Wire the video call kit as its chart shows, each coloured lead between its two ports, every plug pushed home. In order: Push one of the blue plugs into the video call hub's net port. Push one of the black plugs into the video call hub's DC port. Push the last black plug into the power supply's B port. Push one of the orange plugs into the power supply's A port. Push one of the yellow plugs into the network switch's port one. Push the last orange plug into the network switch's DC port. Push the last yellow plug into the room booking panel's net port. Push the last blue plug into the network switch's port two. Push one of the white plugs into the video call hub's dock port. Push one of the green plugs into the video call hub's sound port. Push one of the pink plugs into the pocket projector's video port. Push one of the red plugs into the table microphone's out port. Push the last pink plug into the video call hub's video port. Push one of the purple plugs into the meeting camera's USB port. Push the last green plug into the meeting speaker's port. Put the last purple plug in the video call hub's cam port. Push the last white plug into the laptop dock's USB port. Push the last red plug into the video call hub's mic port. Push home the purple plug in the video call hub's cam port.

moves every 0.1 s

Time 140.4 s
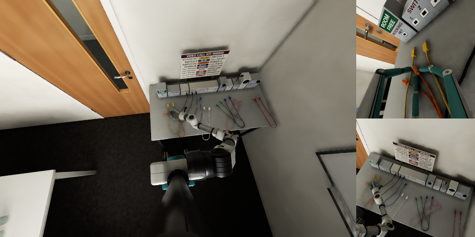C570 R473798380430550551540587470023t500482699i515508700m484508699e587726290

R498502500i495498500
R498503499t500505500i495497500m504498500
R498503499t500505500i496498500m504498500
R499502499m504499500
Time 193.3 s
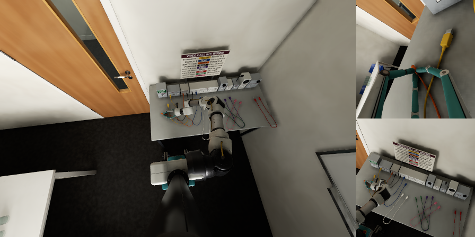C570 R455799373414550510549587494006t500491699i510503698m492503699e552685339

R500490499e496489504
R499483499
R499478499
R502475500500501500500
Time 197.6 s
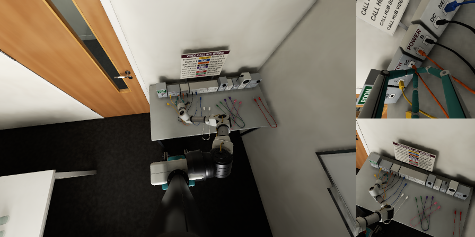C570 R493790417484544588508590456005t500492699i509504699m492504699e573711318

R498499505
R497500503500499500500
R497500502
R497500502
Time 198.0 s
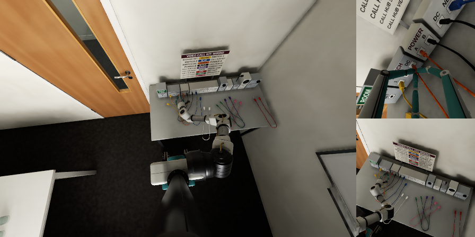C570 R493791419482545588509589456005t500492699i509504699m492504699e573711319

R498499503
R498499504
R498498505
R498497506
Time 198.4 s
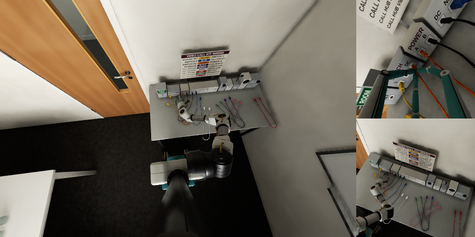C570 R492791420482545588509589456005t500492699i509505699m492504699e572711319

hold
hold
hold
Rt500502500i496496499m505497498
Rt500505498i492494497m509495496
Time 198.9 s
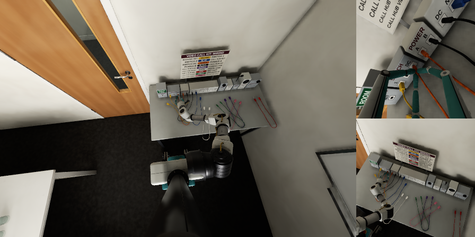C570 R492791421482545587509589456005t500493698i509506698m492505699e571711320

hold
hold
Rt500502500
R500497505
R499496506
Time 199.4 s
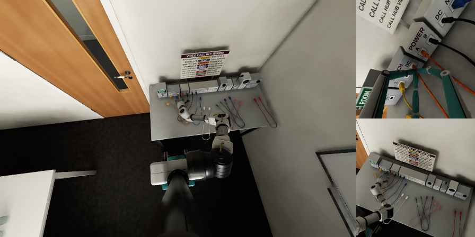C570 R492791421482545587509589456003t500495698i508506698m493504699e571711320

R499496508t500502499
R499495509
R499495510
R499495511i493494498
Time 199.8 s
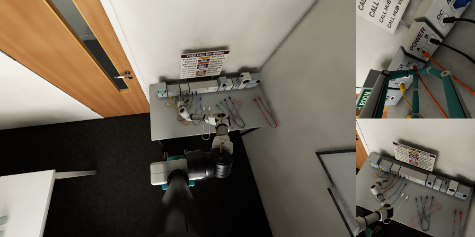C570 R491790422481545587509589455004t500495698i508507698m492505699e571710320

Rt500501500m510495497
R500496510i494493499
Rm509495497
Rt500501499
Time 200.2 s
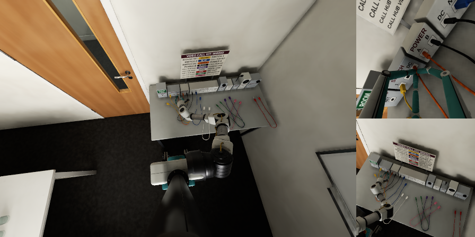C569 R492790423482545587509589455004t500495698i508507698m492505699e570710321

Ri493494498
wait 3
Ri492495498
hold
hold
R499497503t500501500i496497499m504497499
R499497500t500499500i500499500m501500500
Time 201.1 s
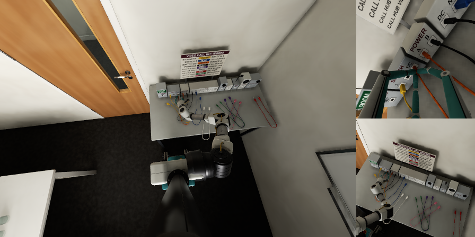C569 R492790423482545587509589456004t500495697i508507698m492505699e570710321

R500497499i501500500m499500500
R500497497t500498500i501501500m498501500
R500495495t500497500i502501500m498501500
R501493492t500497500i503501500m497501500
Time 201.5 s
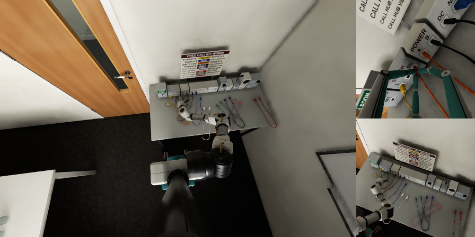C570 R492790422482545587509589456007t500494697i509508698m490506699e571710320

R501488487t500490501i507503500m494504500
R500484483t500490502i506502501m494504501
R497485477500496500500t500491502
R494491472499492500500i502500501m498501500e520490497
